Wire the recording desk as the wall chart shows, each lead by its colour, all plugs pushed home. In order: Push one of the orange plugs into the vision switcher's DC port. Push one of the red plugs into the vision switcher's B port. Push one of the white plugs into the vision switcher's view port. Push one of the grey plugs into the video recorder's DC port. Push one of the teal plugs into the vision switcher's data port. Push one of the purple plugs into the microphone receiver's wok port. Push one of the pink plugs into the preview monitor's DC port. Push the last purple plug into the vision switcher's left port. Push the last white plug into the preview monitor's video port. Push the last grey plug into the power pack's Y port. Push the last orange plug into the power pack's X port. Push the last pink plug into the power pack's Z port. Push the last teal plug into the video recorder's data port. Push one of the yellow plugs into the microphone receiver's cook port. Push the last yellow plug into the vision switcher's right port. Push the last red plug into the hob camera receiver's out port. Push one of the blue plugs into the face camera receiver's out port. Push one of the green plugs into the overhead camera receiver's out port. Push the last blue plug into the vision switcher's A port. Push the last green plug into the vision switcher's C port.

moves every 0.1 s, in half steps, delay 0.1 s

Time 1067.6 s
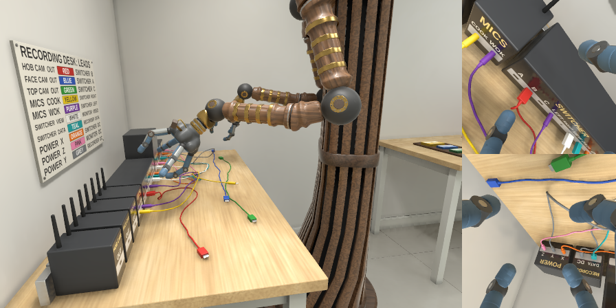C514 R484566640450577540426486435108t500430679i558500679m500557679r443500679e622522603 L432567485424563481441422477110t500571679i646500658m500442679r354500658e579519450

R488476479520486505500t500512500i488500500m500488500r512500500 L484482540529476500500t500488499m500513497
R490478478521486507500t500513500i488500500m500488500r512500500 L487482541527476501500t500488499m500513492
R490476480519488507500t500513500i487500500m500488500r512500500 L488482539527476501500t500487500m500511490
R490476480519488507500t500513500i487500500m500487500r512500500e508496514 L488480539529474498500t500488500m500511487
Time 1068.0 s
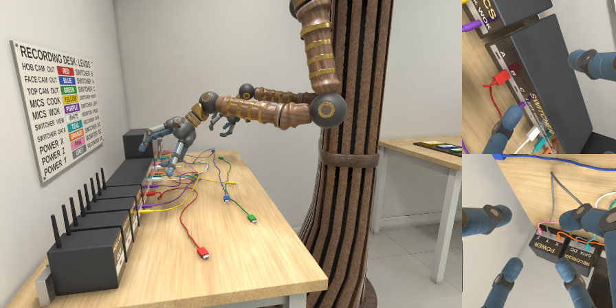C514 R481561635443569545433493426077t500446679i544500679m500543679r458500679e624522605 L429564493428566482448430450078t500556679i646500658m500458674r354500658e574523460

R488476480519488507500t500513500i487500500m500487500r513500500 L490480540529474498500t500488496m500511491
R490478478519486507500t500513500i487500500m500487500r512500500 L492482538527476499500t500488490m500511495
R492480479519486507500t500513499i494500499m500494499r506500499 L494484537527476499500t500489487m500510498
R492482479519488507500t500513499i495500499m500495499r505500499 L494482537529474498500t500489489m500506500
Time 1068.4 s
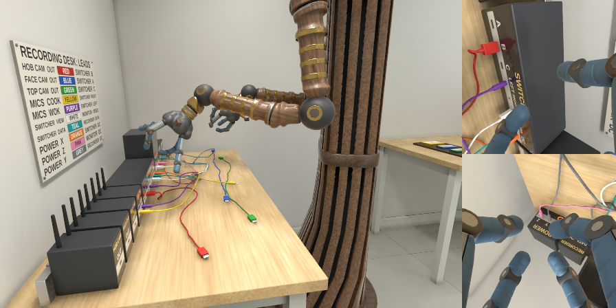C514 R477555631434558548442502419042t500465679i528500679m500527679r473500679e627521608 L426560503432571483462446425045t500538669i646500658m500473663r354500658e567526470

R493482481519488507500t500502499i495500498m500495498r505500498 L495480535529474498500t500490494m500505500
R491482482519486507500t500502498i490500496m500490496r510500496 L497482534526476497500t500492497
R493486483519486507500t500504500i499500500m500500501r500500501 L498482532526474497500t500495499
R494490485519488507500t500503501 L498482532527474499500t500496500
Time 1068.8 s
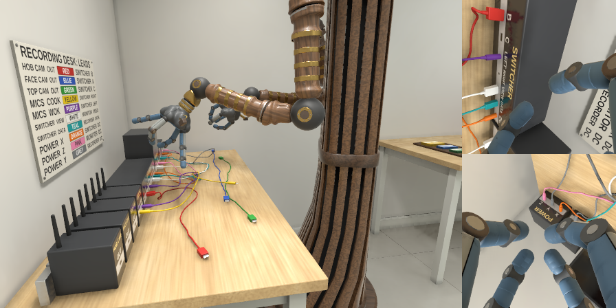C514 R475551627428549549449510415031t500470677i521500677m500521677r479500677e628520609 L425557510436575485475461411031t500528663i646500658m500477663r354500658e563527475

R494492487519488507500t500502501m500504502r496500502 L500482529525474499500t500496500
R497496488519488507500i499500500m500498499r502500499 L501482527524472497500t500499499m500501499
R497500490519486507500t500504498i493500497m500492496r508500496 L503484524524472497500t500498498i499500501m500504497r502500501
R495502491519486507500t500501500i499500500m500499500r501500500 L502486522525472499500t500498500i500500499m500501500r500501500
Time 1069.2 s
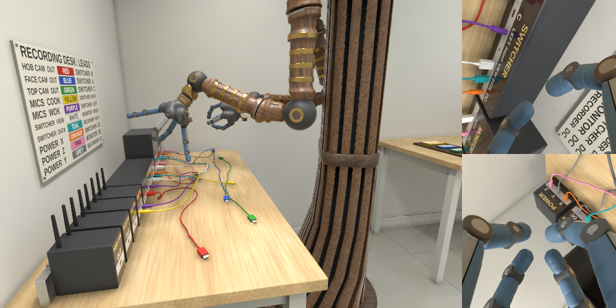C514 R473550624421537548457522412028t500474678i522500677m500521677r479500677e631519611 L425553517440579487498482402026t500524662i646500658m500479662r355500658e556528481

R498506492519486507500t500503499i497500499m500497499r503500499 L503486518525472499500t500498500i499500500m500502499r501500501
R500508492518486505500t500505498i494500497m500494497r505500497 L502486514523470500500t500497499i496500503m500504498r507500506
R500512492518486505500t500500501i504500502m500504502r496500502 L501488512521470500500t500499501i503500497m500499501r500500499
R499512490518484505500 L503490512521470500500t500500501r498500498
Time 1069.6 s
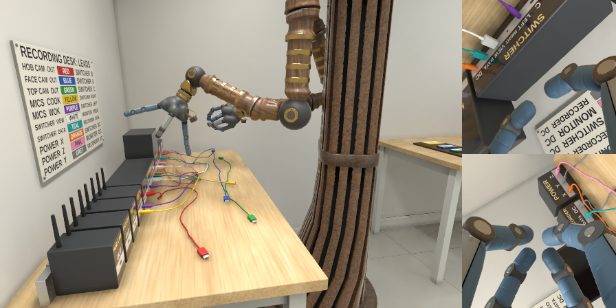C514 R472552623414527544465533412020t500478677i518500676m500517676r482500676e633517613 L425551520443581488521500402020t500521662i638500664m500482661r359500662e553528484

R503514487516482504500r493500503 L505490509521470500500i508500493
R503514482516482504500m500503501 L504490505521470500500
R504514478514482504500 L505494503521468500500i503500497
R505512474514482504500 L506496500519468503500i505500496
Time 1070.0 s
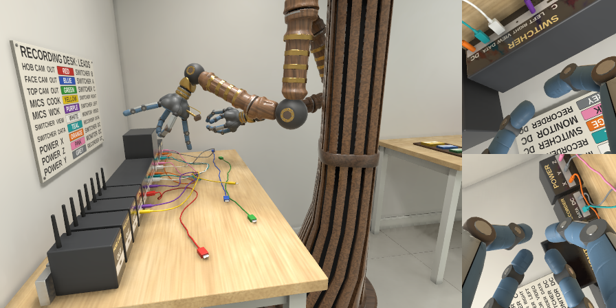C514 R472554619409521536475541413029t500476679i524500679m500524679r476500679e635516615 L426549522445583488540514409023t500522663i643500661m500479663r354500657e552528485

R506510471514480504500 L507498496518468503500
R506510469511480503500 L507500494518468503500i505500496
R507512467511480503500 L507500494518468503500i503500497
R508510462511478503500 L509502493518468503500
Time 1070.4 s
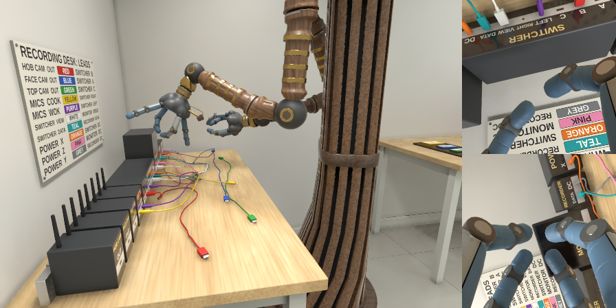C514 R472557613404516524486549414029t500475679i524500679m500524679r475500679e636515619 L427549521446583486561527425023t500522663i645500658m500479663r354500657e551528486

R511510459511478501500 L510506491518468505500
R511510459511478501500 L511508489518468505500
R513510459511478501500 L513510488516468506500
R515510456509478502500 L514510490516466504500
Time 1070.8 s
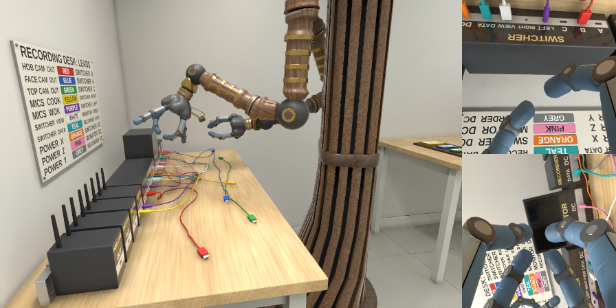C514 R474559603401513510500556417030t500475679i524500679m500524679r475500679e637514625 L429551519447583484576538447023t500522663i646500657m500479663r354500657e553528485

R517512458509478502500 L514514490518466503500
R517514456510478499500 L516516491518468505500
R519514455510478499500 L521520492518468505500
R523512456510478499500 L525522491518468503500
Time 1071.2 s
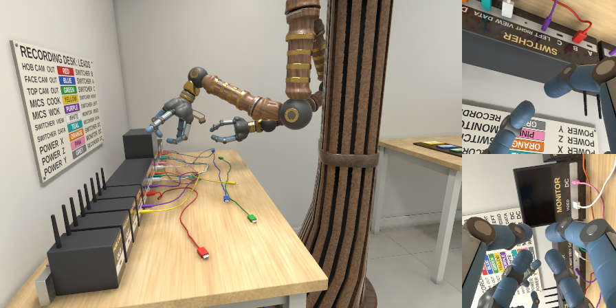C514 R478563592401513493514563424030t500475679i524500679m500524679r475500679e635511636 L433555517448584481585547477023t500522663i646500657m500479663r354500657e556528483

R526514458508478500500 L524524491518468503500
R524516458508478500500 L528526494518468503500
R521516465508482500500 L531528498519468503500
R518512474506486498500 L533530499519468501500
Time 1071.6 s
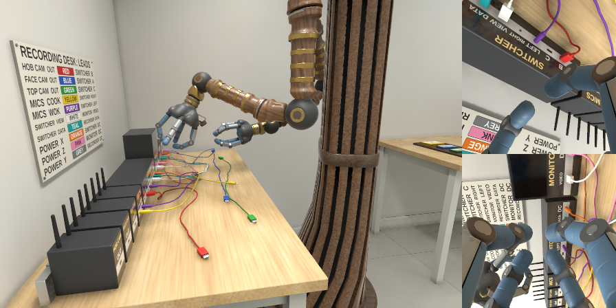C514 R483566584403514480525567430030t500475679i524500679m500524679r475500679e632510643 L438560516451585480586551502023t500522663i646500657m500479663r354500657e559528481

R512506484504492499500 L537532498519468501500
R506500492502496499500 L540534501519470501500
L543534505520470498500
R499498498 L545536506520468497500
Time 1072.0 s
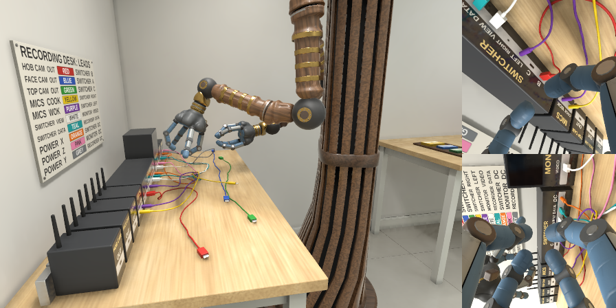C514 R485567581404516475529569433030t500475679i524500679m500524679r475500679e631509647 L447568517456588482581548534023t500522663i646500657m500479663r354500657e566527477

L546536510519468495500
L551536511519468495500
L553536512519470493500
L556536513519470493500
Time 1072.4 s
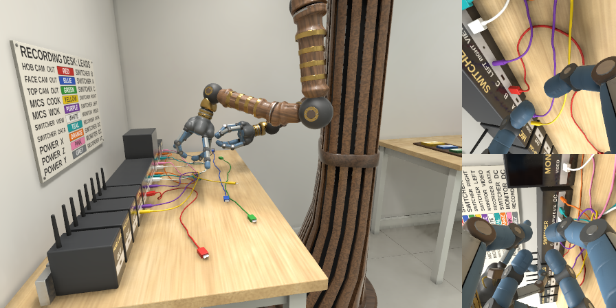C514 R484567581404516475529569433030t500475679i524500679m500524679r475500679e631509647 L456576520462591484572540556023t500522663i646500657m500479663r354500657e569526476

L559534517518468491500
L559534517518468491500e518496489
L561534518516468489500
L564532520515468487500
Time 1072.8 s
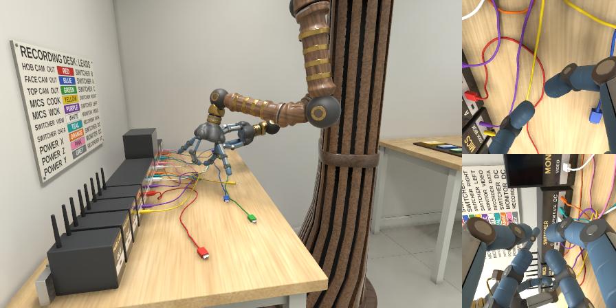C514 R484567581404516475529569433030t500475679i524500679m500524679r475500679e631509647 L469584523471595488558527577023t500522663i646500657m500479663r354500657e575525474

L566528521515468487500
L569528522515468487500
L569526522513468486500
L570524522512468484500
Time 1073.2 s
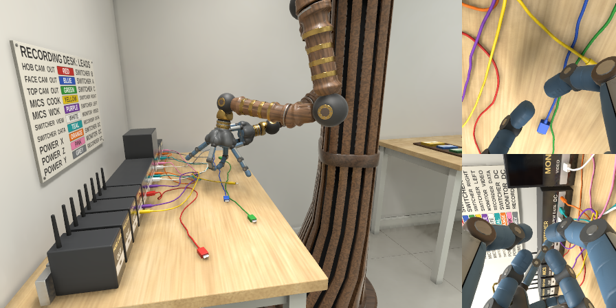C514 R484567581404516475529569433030t500475679i524500679m500524679r475500679e631509647 L484590529483598493538513591023t500522663i646500657m500479663r354500657e580524473

L552516517509478487500
L523508508505490495500
L504502499
hold
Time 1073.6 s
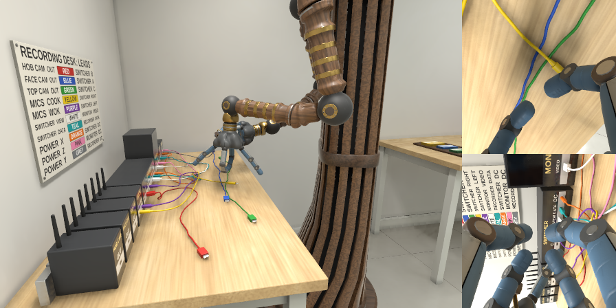C514 R484567581404516475529569433030t500475679i524500679m500524679r475500679e631509647 L493593532490599496525507596023t500522663i646500657m500479663r354500657e584523473

hold
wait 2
R501498496 L501500498
hold
hold
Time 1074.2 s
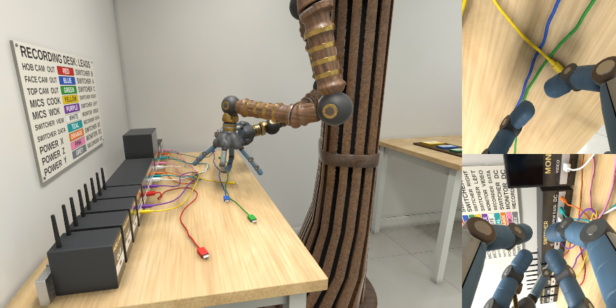C514 R484567581404516475529569433030t500475679i524500679m500524679r475500679e631509646 L493594532490599496526506596023t500522663i646500657m500479663r354500657e584523473

L506500498502498499500
L531508508504486493500
L557516517507476488500
L555514518505476488500
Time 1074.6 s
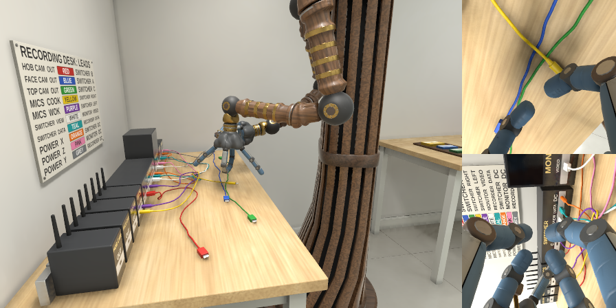C514 R484567581404516475529569433030t500475679i524500679m500524679r475500679e631509646 L496594533493600497522504598023t500522663i646500657m500479663r354500657e585523473

L539508514504482491500
L521504507
R501500498 L508500500501498498500
hold
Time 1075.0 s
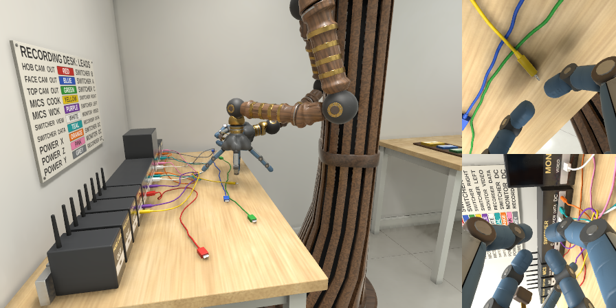C514 R484567581404516475529569433030t500475679i524500679m500524679r475500679e631509646 L505597536499600499509501600023t500522663i646500657m500479663r354500657e588522474

L499500498
L499502498
L495514497
L489528497
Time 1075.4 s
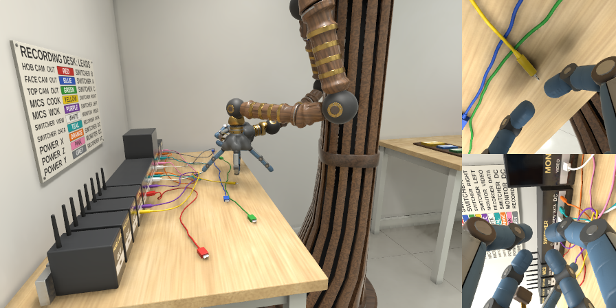C514 R484567581404516475529569433030t500475679i524500679m500524679r475500679e631509646 L505597536500600500508500600023t500522663i646500657m500479663r354500657e588522474

L485540498
L485544498502502499500
L491538498
L499528498
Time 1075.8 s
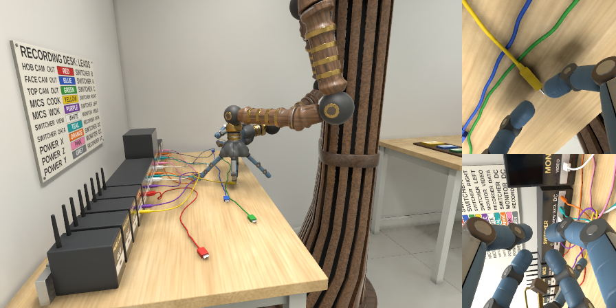C514 R484567581404516475529569433030t500475679i524500679m500524679r475500679e631509646 L502605536500600500509500600023t500522663i646500657m500479663r354500657e585523475

L503520497
L501516498
hold
L501504498
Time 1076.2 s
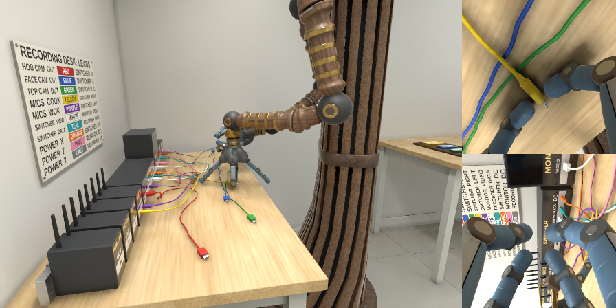C514 R484567581404516475529569433030t500475679i524500679m500524679r475500679e631509646 L501610536500600500509500600023t500521662i646500657m500479662r354500658e585523476

Lt500498501m500502501
Lt500496501m500504501
Lt500496501
Lt500495500m500504500
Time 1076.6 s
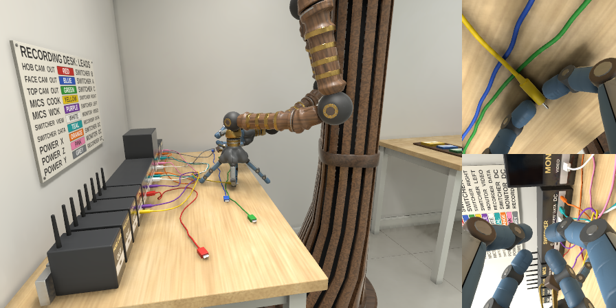C514 R484567581404516475529569433030t500475679i524500679m500524679r475500679e631509646 L501610536500600500509500600017t500518662i646500657m500482662r354500658e585523476

Lt500495500m500504500
Lt500496501m500504501
Lt500501501m500499501
Lt500500499i498500502m500502498r502500502
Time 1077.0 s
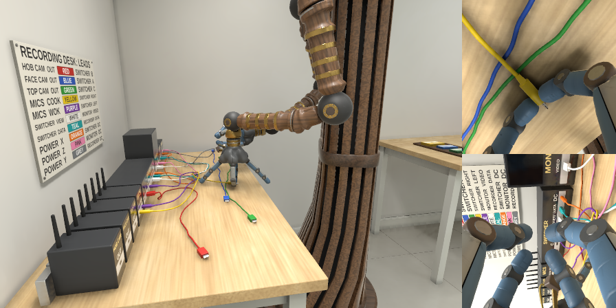C514 R484567581404516475529569433030t500475679i524500679m500524679r475500679e631509646 L501610536500600500509500600008t500513663i646500657m500485663r354500658e585523476

Lt500498497i493500506m500505496r508500506
Li493500506m500504497
Li492500506r508500506
Lt500498499i492500506r508500506
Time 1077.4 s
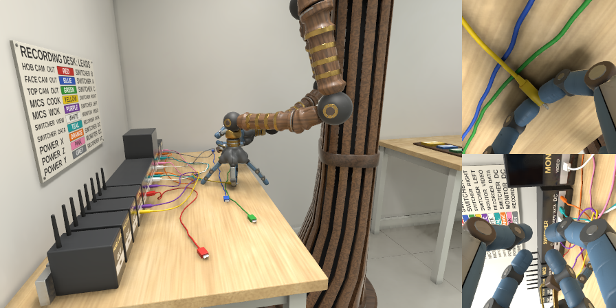C514 R484567581404516475529569433030t500475679i524500679m500524679r475500679e631509646 L501610536500600500509500600008t500513661i641500662m500486661r362500663e585523476

Li492500506r508500505
L502500499500500500500i492500506r508500505
Li492500506r508500505
L504502499i492500506r508500505
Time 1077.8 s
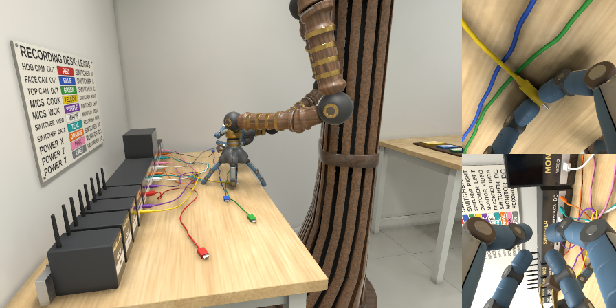C514 R484567581404516475529569433030t500475679i524500679m500524679r475500679e631509646 L501610536499600500509500600008t500514661i637500665m500486661r372500670e585523475

Li492500505r508500504
L503496497r509500504
L503488497i492500505r508500504e495500495
L501482498i492500505
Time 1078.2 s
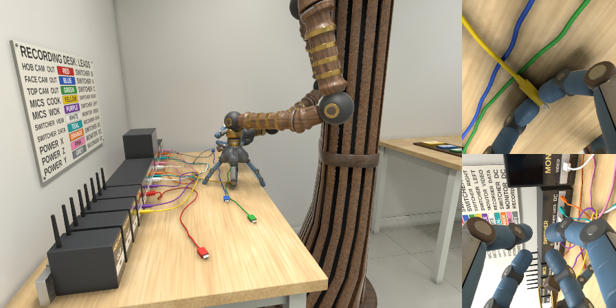C514 R484567581404516475529569433030t500475679i524500679m500524679r475500679e631509646 L502610536499600500509500600008t500514661i633500668m500486661r377501672e585523475

L498478501i492500505
L498474499i492500505r505499503
L501470498i492500504m501502499r502500502
L502468499r500500501
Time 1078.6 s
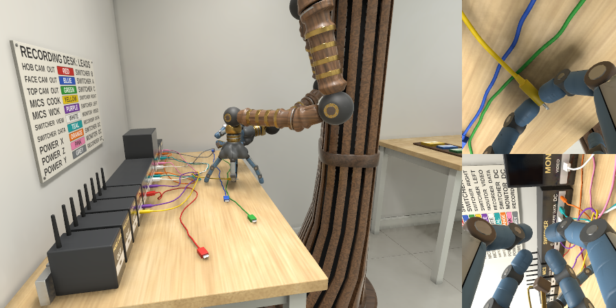C514 R484567581404516475529569433030t500475679i524500679m500524679r475500679e631509646 L501605536500600500509500600008t500514661i623500674m500486661r382500676e585523474

L502468499r499500500
L501480498
L501494498i499500500m500503498
Lt500497499i499500501r501500500
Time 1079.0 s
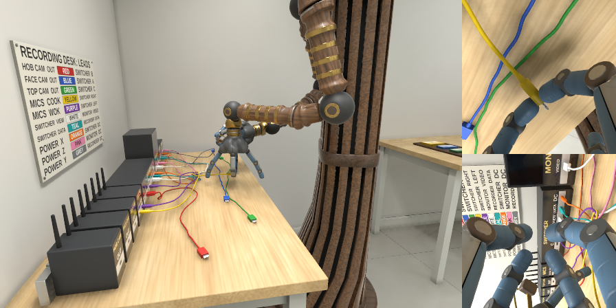C514 R484567581404516475529569433030t500475679i524500679m500524679r475500679e631509646 L502599536500600500509500600008t500514661i619500675m500486661r381500676e586523474

Li498500501
Lt500497498m500504498r502500500
L499498498500506500500t500495497m500507496r501500500
L495496495500516500500t500495496m500508495
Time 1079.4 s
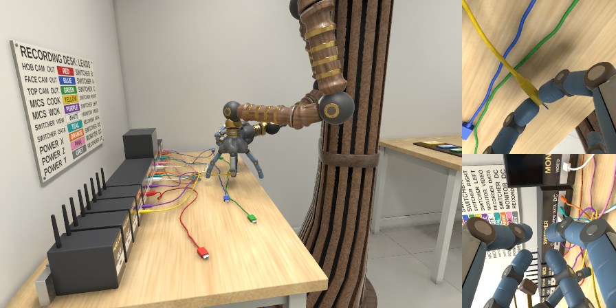C514 R484567581404516475529569433030t500475679i524500679m500524679r475500679e631509646 L501599536500600500510500600007t500513662i617500676m500486662r384500676e586523474

L488494493500526500500t500495496i499500500
L483492492500534500500r501500500
L481492493500536500500m500508495
L481492493500536500500
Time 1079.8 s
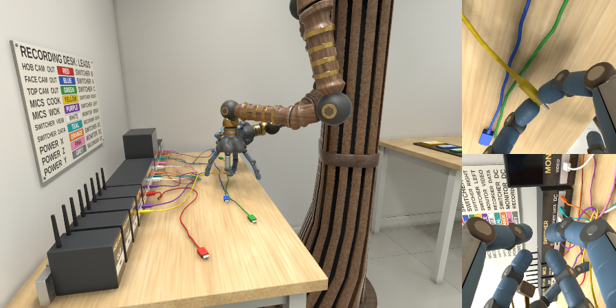C514 R484567581404516475529569433030t500475679i524500679m500524679r475500679e631509646 L498598534500600500534500594006t500512661i616500676m500487661r385500677e582524474

L481492491500536500500
L481492491500536500500
L481492491498536501500
L483492492500536500500
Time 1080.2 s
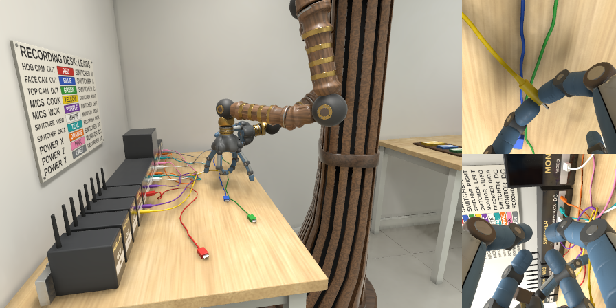C514 R484567581404516475529569433030t500475679i524500679m500524679r475500679e631509646 L494597533500600500556500583006t500512661i616500677m499487661r385500677e580524473

L481490493500536500500
L481490493500538500500
L481492493500536500500
L483492492500536500500
